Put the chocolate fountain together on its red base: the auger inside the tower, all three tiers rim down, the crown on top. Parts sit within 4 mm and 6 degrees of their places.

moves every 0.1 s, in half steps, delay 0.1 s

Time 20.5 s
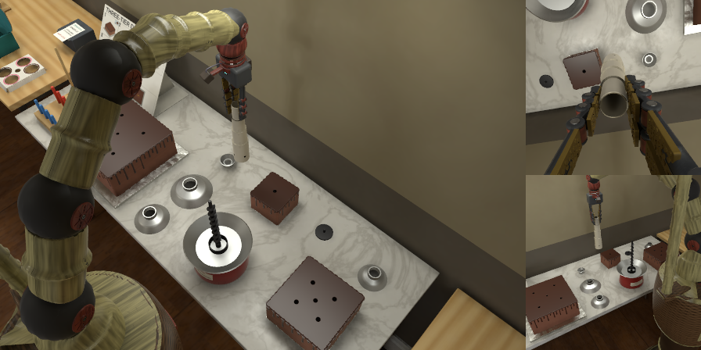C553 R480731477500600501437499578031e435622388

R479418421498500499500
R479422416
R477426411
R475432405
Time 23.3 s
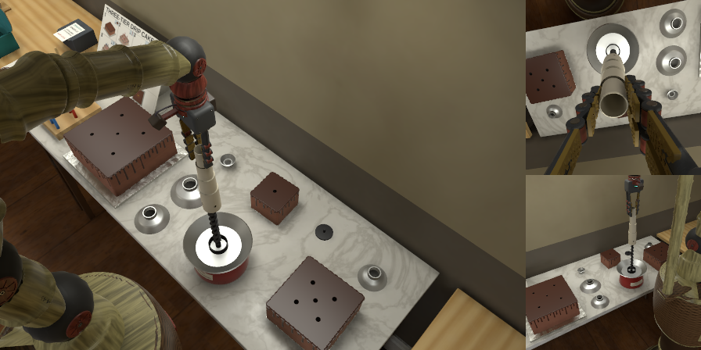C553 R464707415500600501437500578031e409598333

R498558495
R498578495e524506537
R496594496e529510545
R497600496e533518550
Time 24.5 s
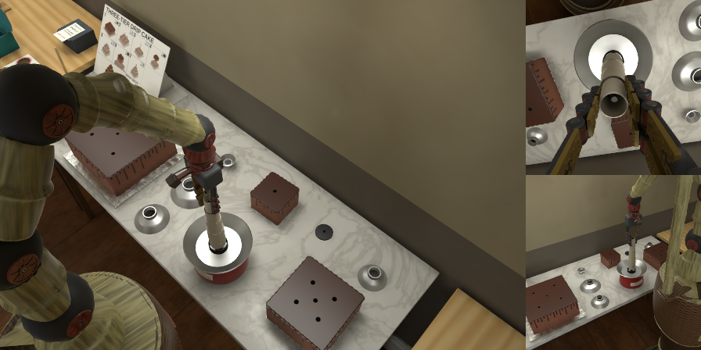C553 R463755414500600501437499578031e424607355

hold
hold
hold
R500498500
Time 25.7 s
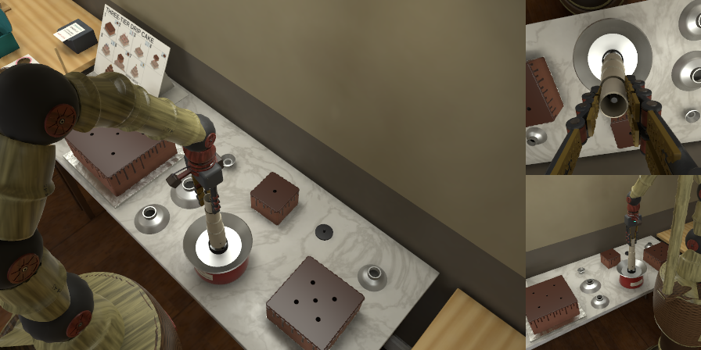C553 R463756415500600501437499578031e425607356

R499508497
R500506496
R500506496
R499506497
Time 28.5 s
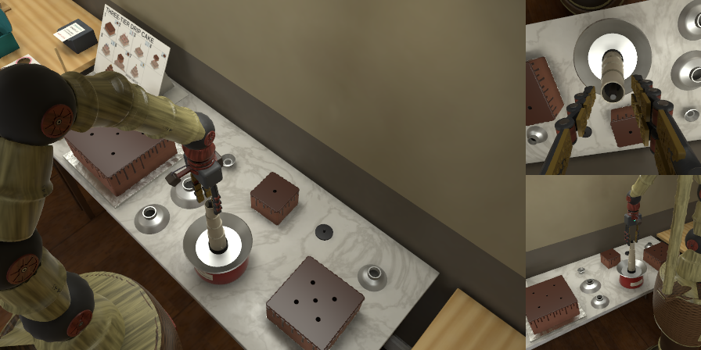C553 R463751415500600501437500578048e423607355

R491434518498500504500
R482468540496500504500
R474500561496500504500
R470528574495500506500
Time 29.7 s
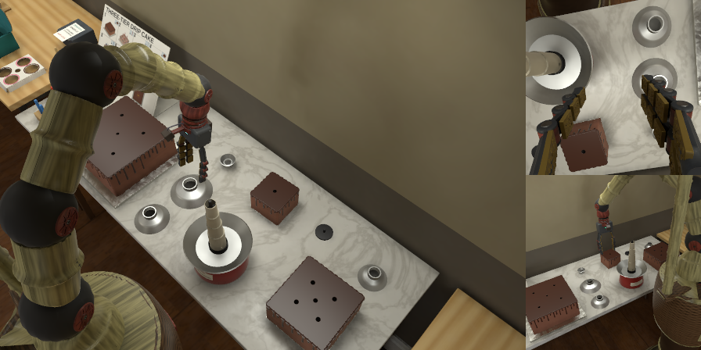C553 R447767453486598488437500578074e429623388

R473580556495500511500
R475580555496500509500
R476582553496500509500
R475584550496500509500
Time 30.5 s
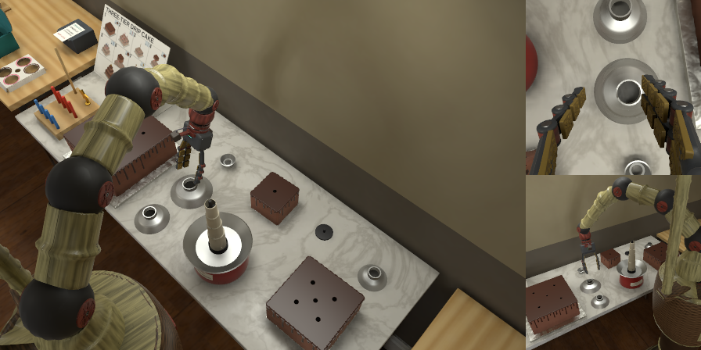C553 R436807479473593476437501578074e433668422

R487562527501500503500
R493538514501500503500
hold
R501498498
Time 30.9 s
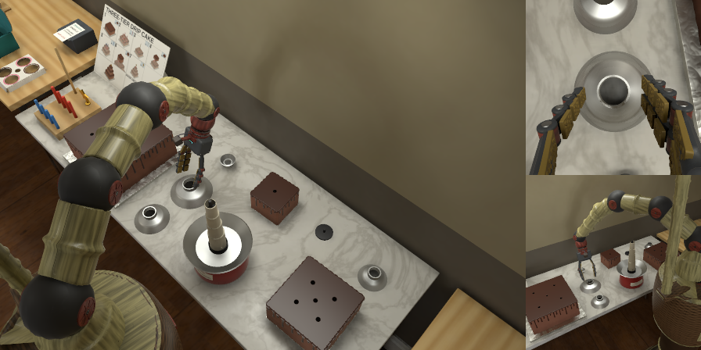C553 R434817483471592475437501578074e433678426

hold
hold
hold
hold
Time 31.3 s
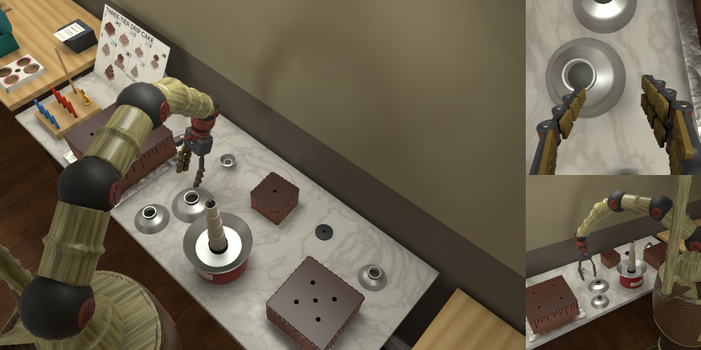C553 R434816483471593476437500578074e433678426

R501496494
R504498478
R506504461
R509508446
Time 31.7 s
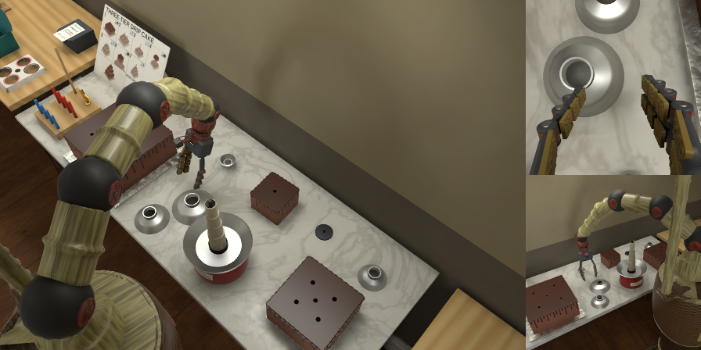C553 R435817479471593477437500578074e434676425

R509510440
R510512449
R508516461
R503522479
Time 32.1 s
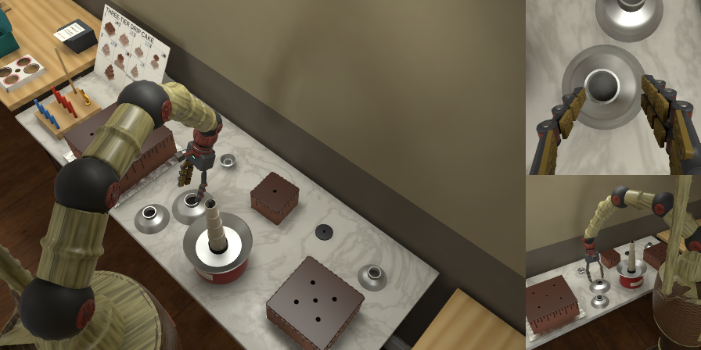C553 R437821469471593477437500578074e436674422

R500524491
R497516496
R499502497
hold
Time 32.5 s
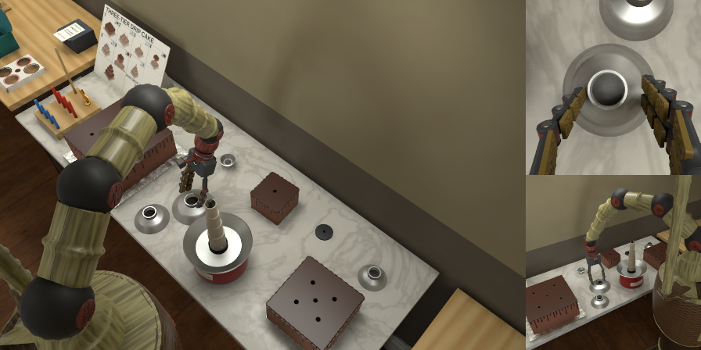C553 R437825468471593476437500578074e437677423

R500494496501500498466
hold
hold
hold
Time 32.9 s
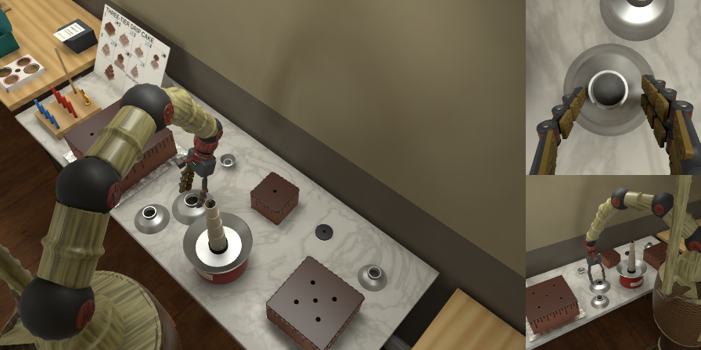C553 R437825468471593476437500578074e436676422

hold
hold
hold
hold
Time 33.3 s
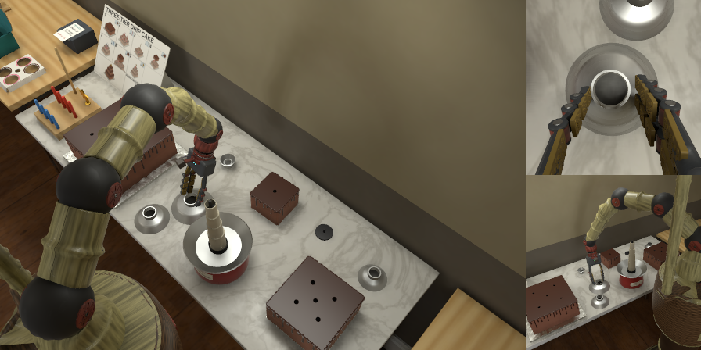C553 R437825468471593476437500578051e436676422

hold
hold
hold
hold
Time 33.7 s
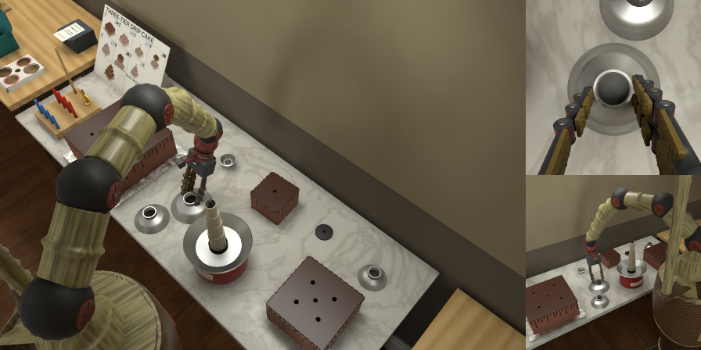C553 R437825468471593476437500578050e436676422

hold
R501472498
R499444497
R500414496
R500400491
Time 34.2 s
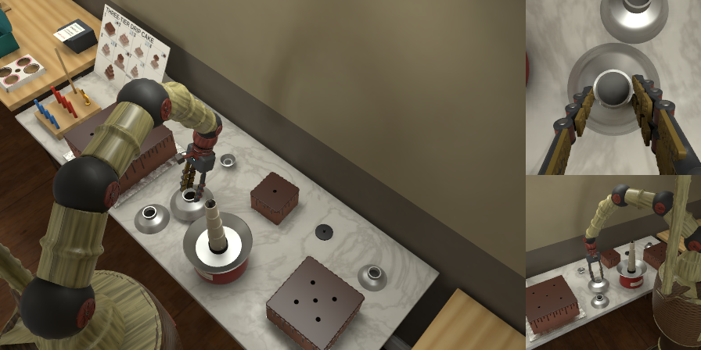C553 R437815468472593477437500578050e435668420

R504392493499500502500
R504390491
R506390487
R505392485
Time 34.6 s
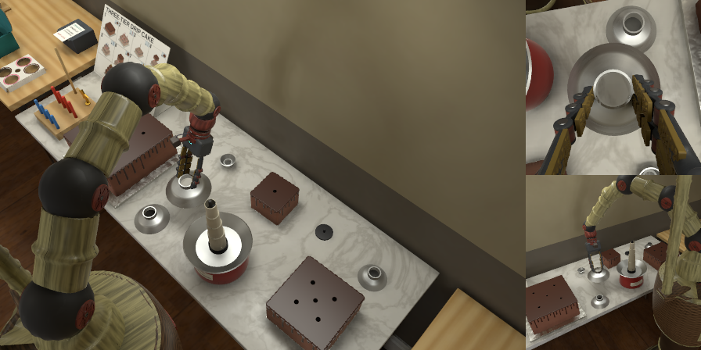C553 R438792467471593477437500578050e434651412

R508394479
R511392477
R513392473
R516394468
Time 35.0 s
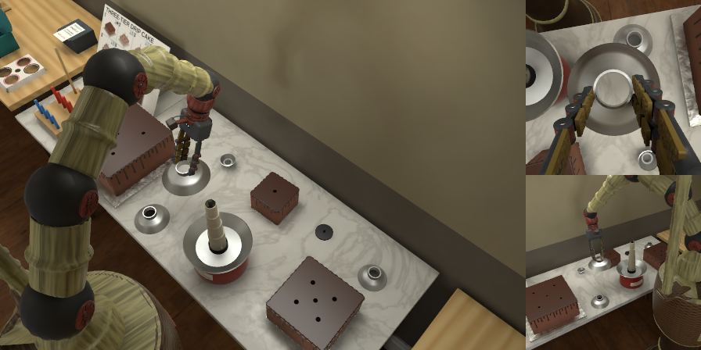C553 R440773463471593477437500578050e433640405

R519398462
R523402458
R527408449
R532412440
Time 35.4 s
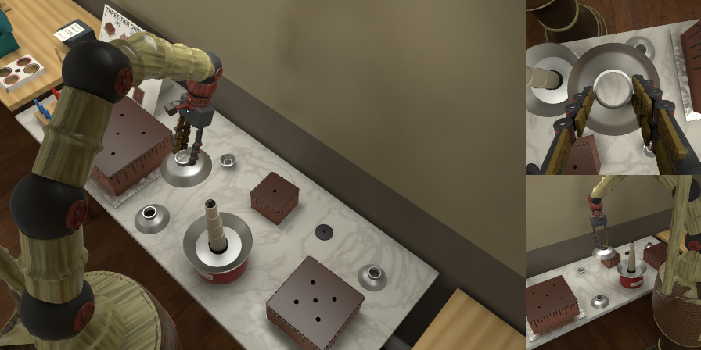C553 R445749454471593477437499578050e431623389

R536422431
R540434424
R544450415498500499500
R549464410
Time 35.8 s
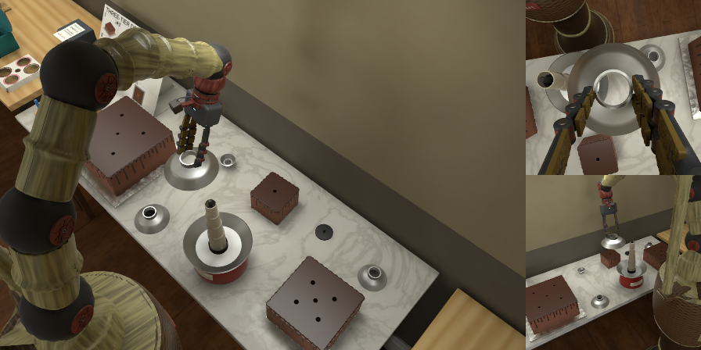C553 R453736438471593478438499578050e431614375

R550482408
R549498410
R542510425
R530512443
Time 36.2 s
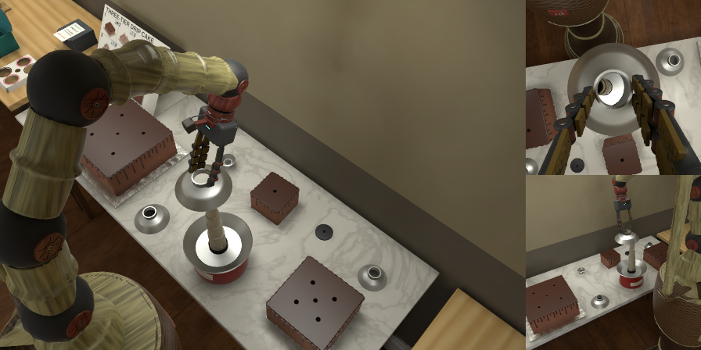C553 R463735420471593478438499578050e433610365

R516508468
hold
hold
hold
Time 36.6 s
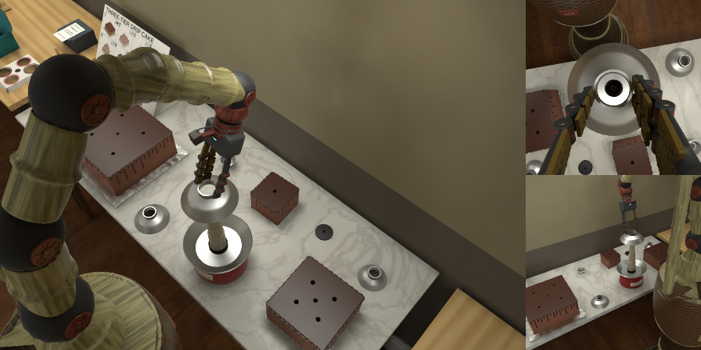C553 R465736417471593477437500578050e433610364

hold
hold
R501496494
hold
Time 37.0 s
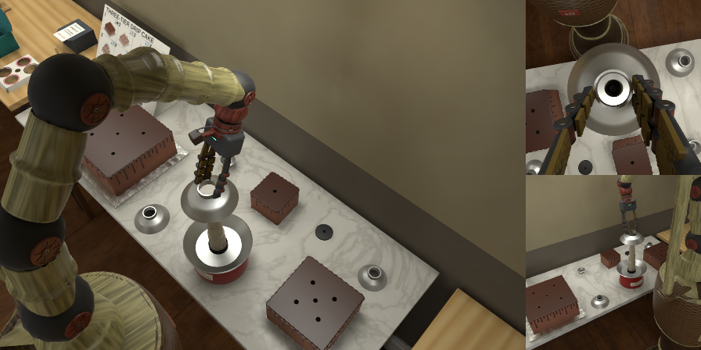C553 R465736417471593477437500578050e433610364

hold
R500496496
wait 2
R498516495
R498540495
R499566497499500502500
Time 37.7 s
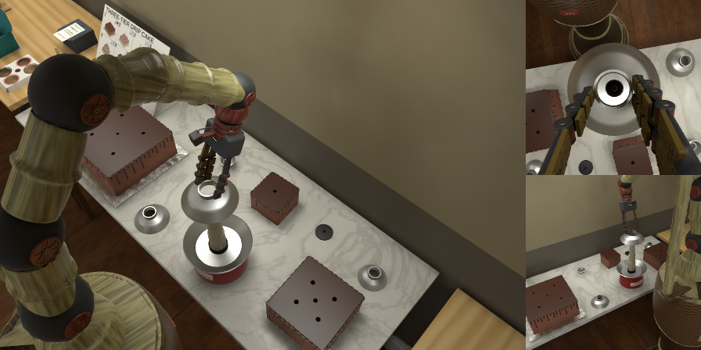C553 R465737416471593477437500578050e434610364

R501578498
R500586496
R500586496501500498500
R498578495496500494500
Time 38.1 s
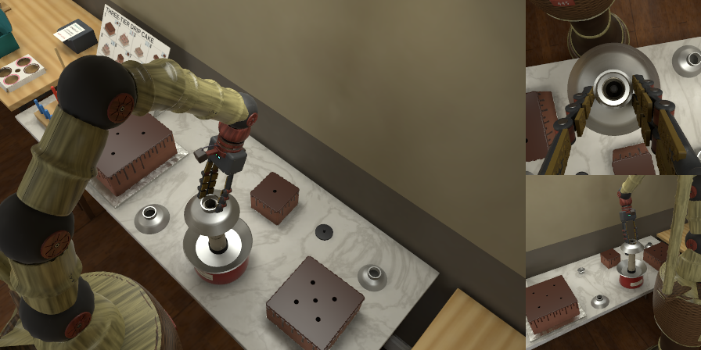C553 R465757416470592476437500578050e441620374

R497564496490500488500
R496548500490500488500
R495534502495500493500
R497516501497500496500
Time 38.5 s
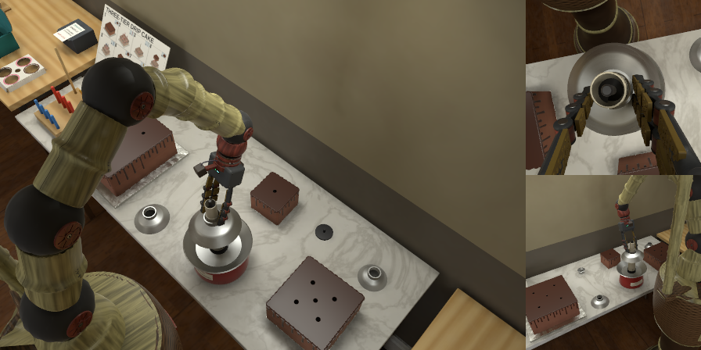C553 R465770416476592470438509578050e443625381

hold
hold
hold
hold
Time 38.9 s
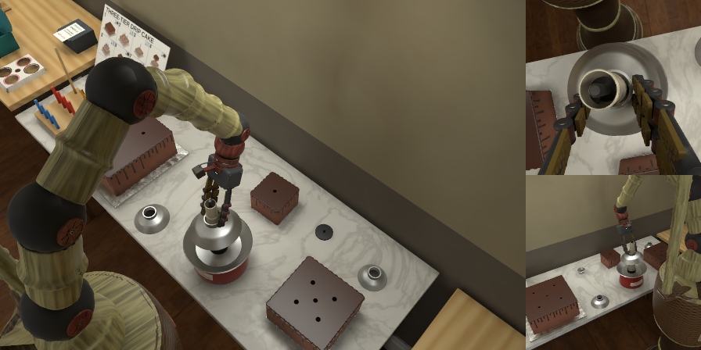C553 R465772417477592469438511578050e443627382

hold
hold
R498496499
hold
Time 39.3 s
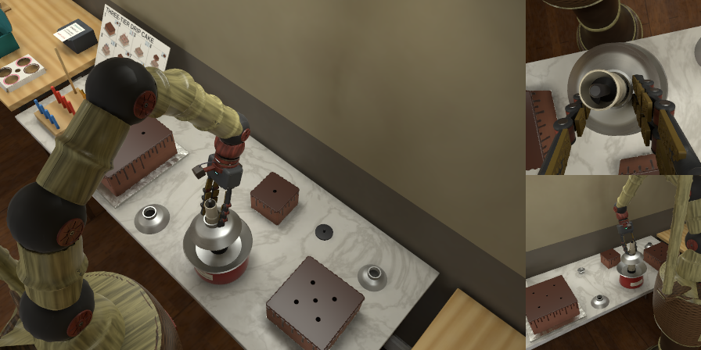C553 R465772417477592469438511578050e443627383

hold
hold
R499498497
R498500499
R497502501
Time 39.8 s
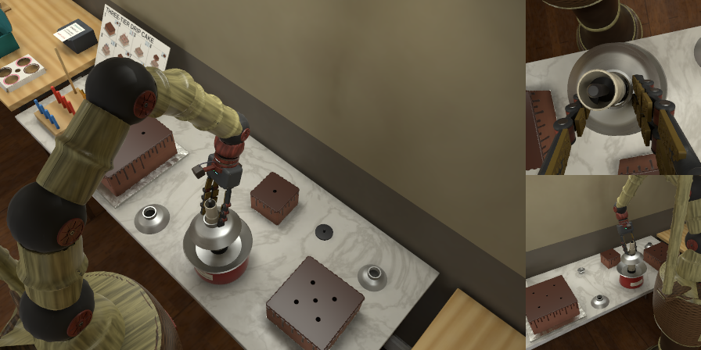C553 R464773417477592469438511578050e443627383

R498502499
R500500496
R504496491
R505496489
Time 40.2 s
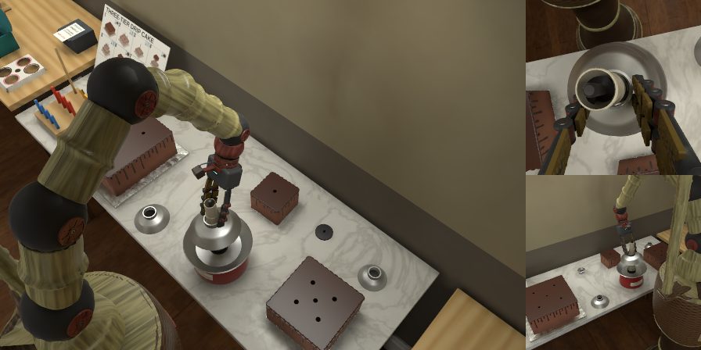C553 R464774417477592469438511578050e443627383

R504496491
R504498493
hold
R499500497502498501500
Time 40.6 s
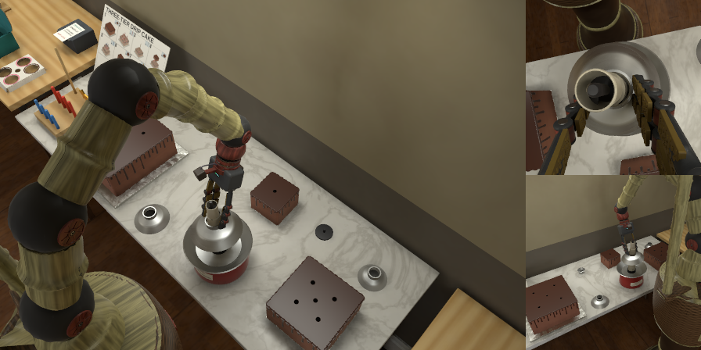C553 R465774416477592469438510578050e444627383

R498502499504498502500
R499504497506500505500
R499504497510502507500
R500506496510500507500
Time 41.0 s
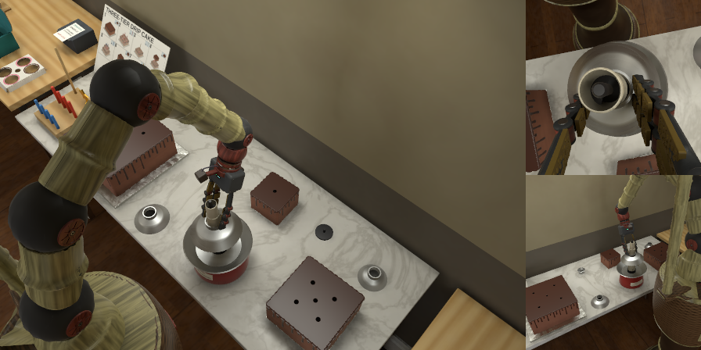C553 R465775416475593472437506578050e444628382

R500506496508500506500
R499506497
R498506499502500501500
R499506497
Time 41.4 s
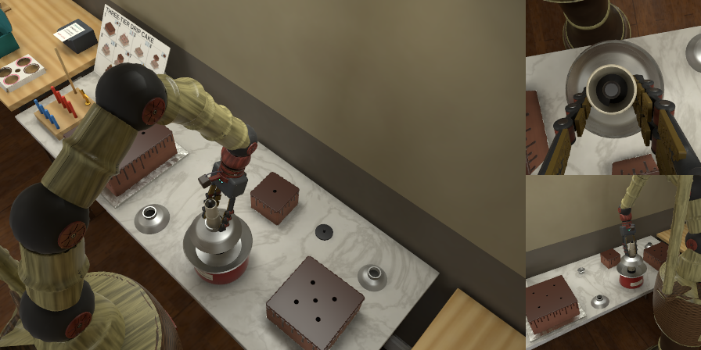C553 R465777416471593477437500578050e447629382

R499506497
R500506496
R500508496
R501508498
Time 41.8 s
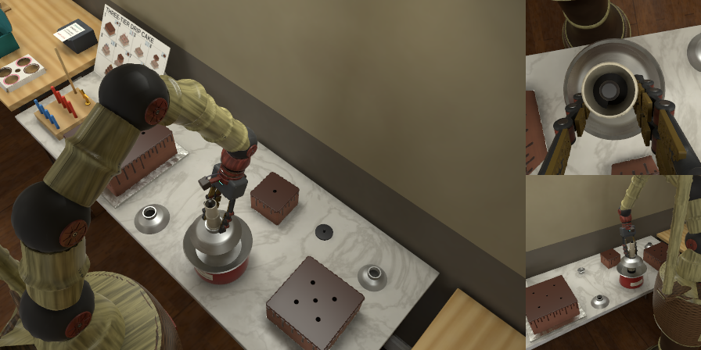C553 R465780416471593477437500578050e447630382

R501506498
R499506497
R499508497
R499508497
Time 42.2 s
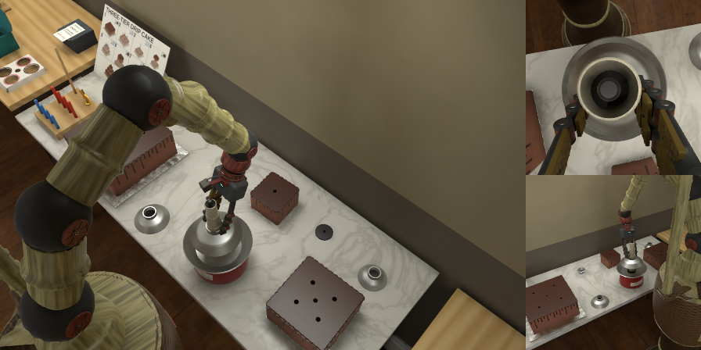C553 R465782416471593477437500578050e448631384

R499506497
R500506496
R500506496
R499506497
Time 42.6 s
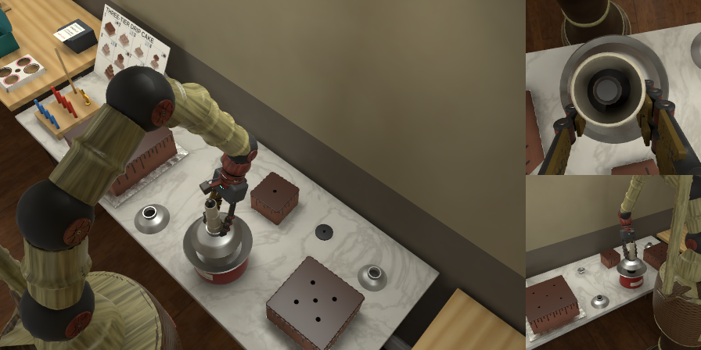C553 R465785416471593477437500578050e449633385

R501506498
R499508497
R499508497
R499504497
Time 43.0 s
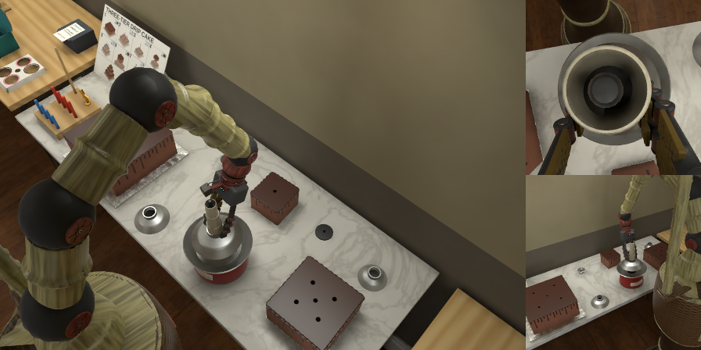C553 R465787416471593477437500578050e450634385

hold
hold
R499500497500500500516
hold
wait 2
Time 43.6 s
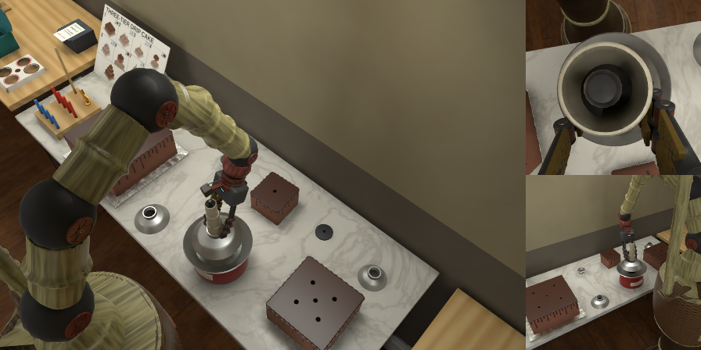C553 R465787416471593476437500578050e450635386

hold
hold
R500496496
hold
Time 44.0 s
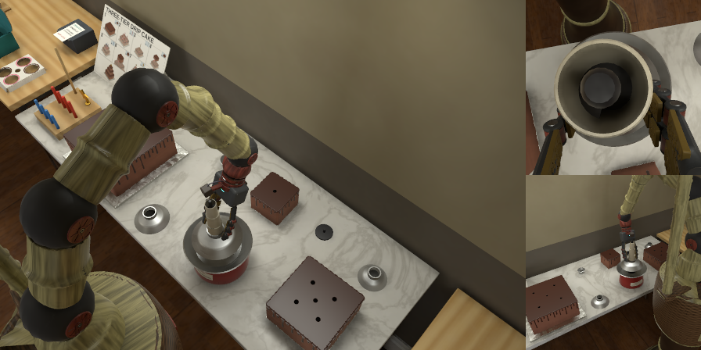C553 R465787416471593476437500578066e450635386

R500482496
R499458497
R499432497
R499408497
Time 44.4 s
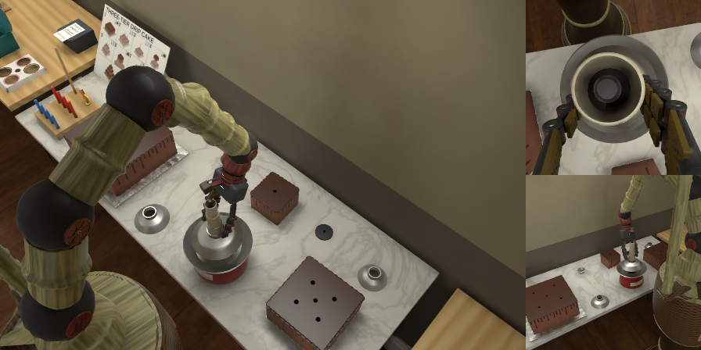C553 R465780416471593477437500578066e447630382

R500396496
R500390496
R499392497
R501392498
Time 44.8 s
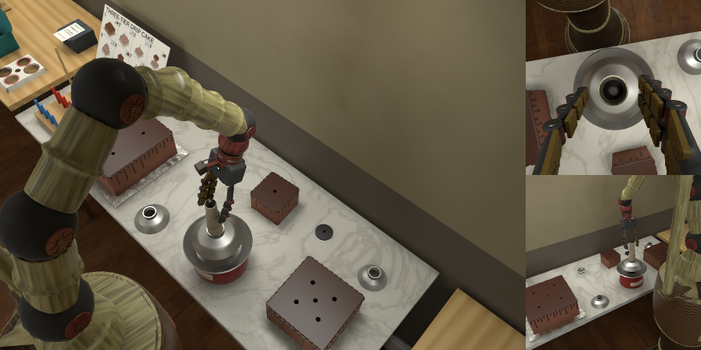C553 R465757416472593477437500578066e439618372

R494404499499500502503
R486422506500500500500
R468452515501500498500
R448484528504500497500
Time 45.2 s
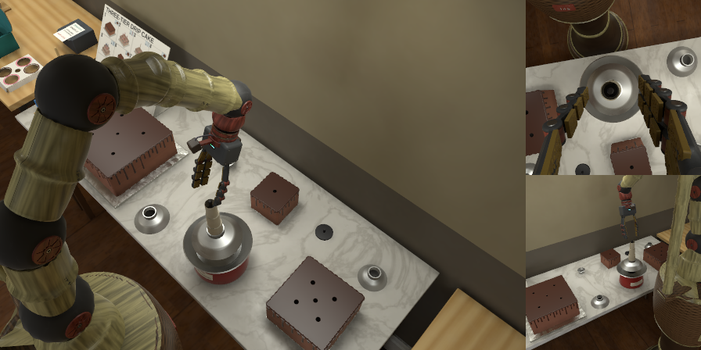C553 R462741418473594478437500578066e432611366

R433516536504500496503
R427540540505500494500
R425556539505500494500
R428562538508500493500
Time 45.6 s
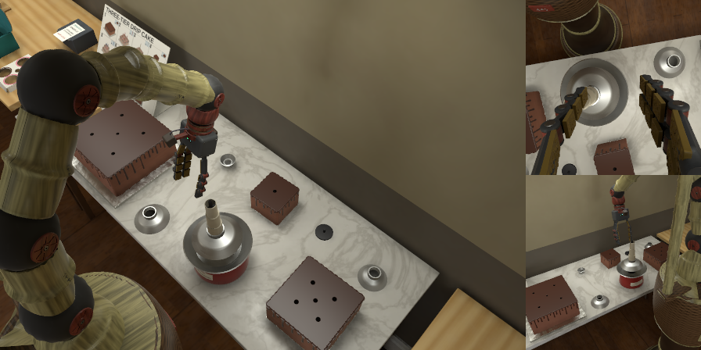C553 R448747426477595480437501578069e428611368

R430568537511500492500
R434570534511500492500
R435574533509500491500
R438578534511500492500
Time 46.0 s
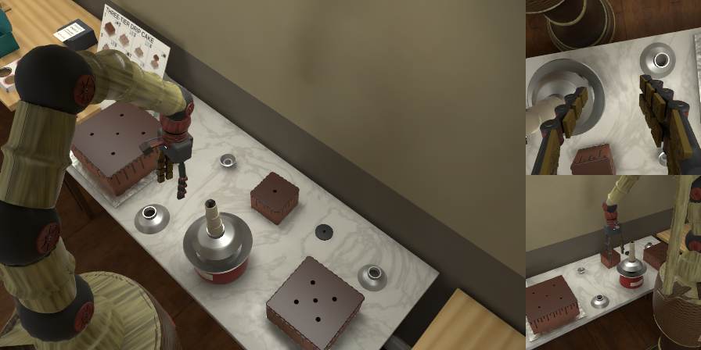C553 R432764436484598486437501577069e421617379

R439580533511500492500
R443580530511502492500
R445582531511502492500
R446584529511500492500
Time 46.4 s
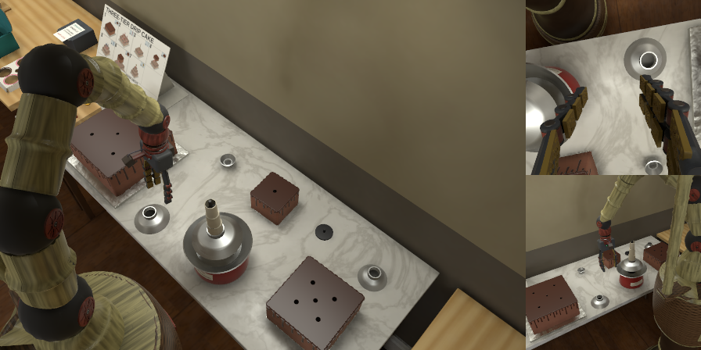C553 R419782443491599492437501578069e415626390

R448586528511500492500
R449588526509500491500
R452588525508500493500
R455588524507500495500
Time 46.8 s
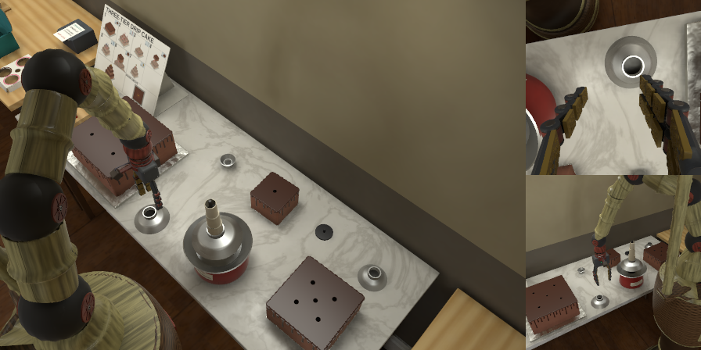C553 R409799449497600496437501578069e410636400

R462580519506500496500
R471566514506500496500
R482542509505500498500
R493516501
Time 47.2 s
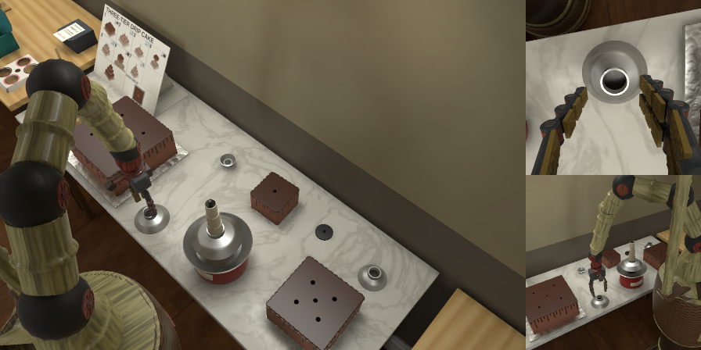C553 R402816453500600499437501578069e403649410

hold
hold
hold
R501520498
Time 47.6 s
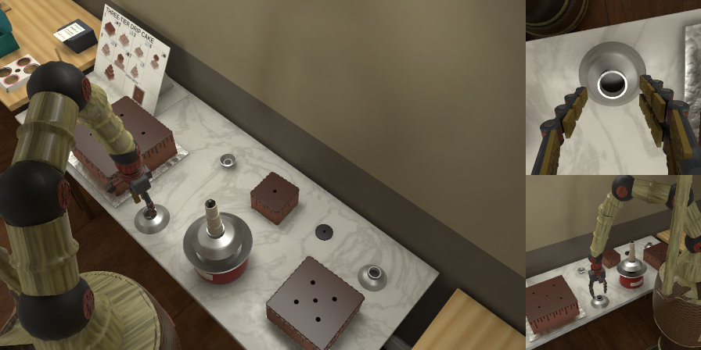C553 R401817453500600500437500578069e402651411

R502540496
R500544496
R499532497
R500516496
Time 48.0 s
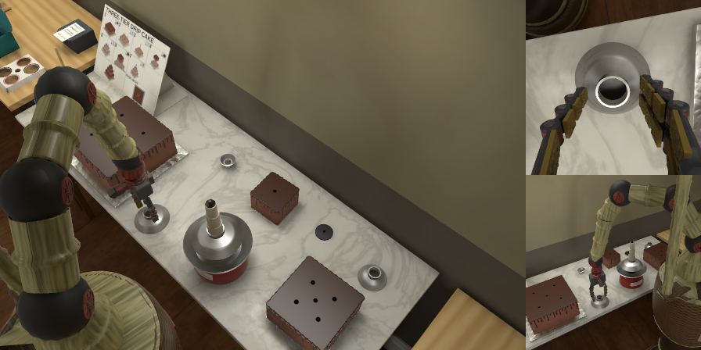C553 R401826454500600500437500578069e402658415

hold
hold
R499496497502500501465
hold
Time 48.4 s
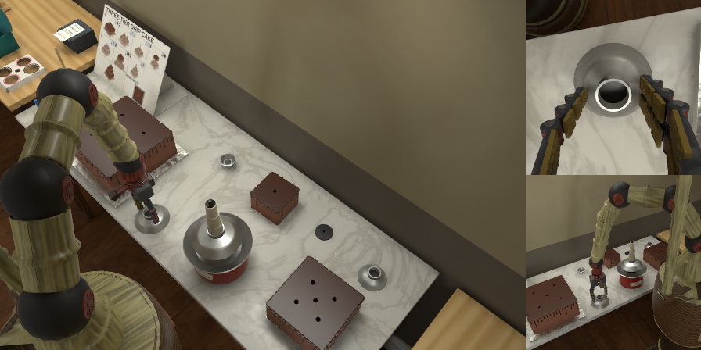C553 R401826453500600500437500578069e402659415

hold
hold
hold
hold
